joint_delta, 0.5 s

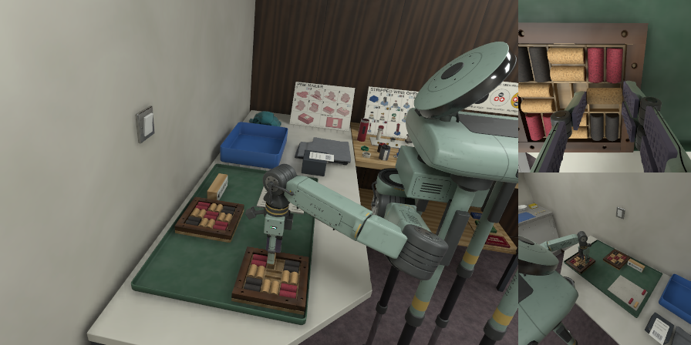R joints -92 105 75 117 70 97 -29, 578 206 71, 0 0 -100, 0 -100 0, 43. Torso joints 546. Base. Camera 515 989 741, 13 -88 -46, -98 -18 6

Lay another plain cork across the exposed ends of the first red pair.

R498488519513519486496515 B500500500
